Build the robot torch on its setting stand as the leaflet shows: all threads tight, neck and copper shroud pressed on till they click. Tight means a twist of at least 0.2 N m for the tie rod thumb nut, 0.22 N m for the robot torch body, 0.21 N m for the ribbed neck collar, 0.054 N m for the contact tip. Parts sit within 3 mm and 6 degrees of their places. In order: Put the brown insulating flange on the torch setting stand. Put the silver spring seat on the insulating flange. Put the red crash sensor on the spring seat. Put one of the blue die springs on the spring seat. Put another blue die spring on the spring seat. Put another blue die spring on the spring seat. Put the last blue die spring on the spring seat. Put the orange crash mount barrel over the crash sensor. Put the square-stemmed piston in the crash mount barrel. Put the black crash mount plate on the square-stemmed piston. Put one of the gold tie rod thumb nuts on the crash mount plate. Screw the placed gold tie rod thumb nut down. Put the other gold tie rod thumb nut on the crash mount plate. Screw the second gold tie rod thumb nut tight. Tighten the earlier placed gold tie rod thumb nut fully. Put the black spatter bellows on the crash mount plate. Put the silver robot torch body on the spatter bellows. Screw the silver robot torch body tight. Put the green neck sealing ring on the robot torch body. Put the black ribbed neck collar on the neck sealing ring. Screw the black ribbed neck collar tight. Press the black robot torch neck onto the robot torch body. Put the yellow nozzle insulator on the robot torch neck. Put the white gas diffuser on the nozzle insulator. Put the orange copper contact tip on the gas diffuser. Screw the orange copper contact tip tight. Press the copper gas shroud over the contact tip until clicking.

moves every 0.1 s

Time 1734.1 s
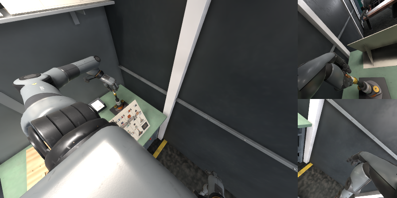C551 R576678242500600500564500576096t517487622i529606623m506607625r482607621e520602150 L430643385504600499401505515012t517468624i525440625m506440625r487459567e402563312 E540552

Lt500495500i499506500m500506500
Lt500496500i499507500m500506500
Lt500496500i499507499m500506499
Lt500499500i500502499m500502499
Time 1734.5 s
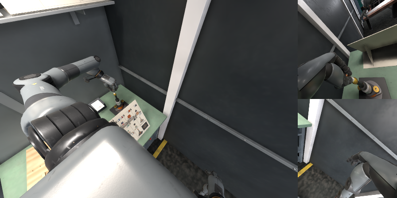C551 R576678242500600500564500576096t517487622i529606623m506607625r482607621e520602150 L430643385504600499401505515003t517465624i524447625m506445625r487459567e402563312 E540552

Lt501493498i500503499m500503498r500500499
Lt501487495i500504498m500506496r500500497
Lt502484494i499507497m500508496
Lt501489496i500505498m500507497r500500497
Lt501489496i500505498m500508496r500500497
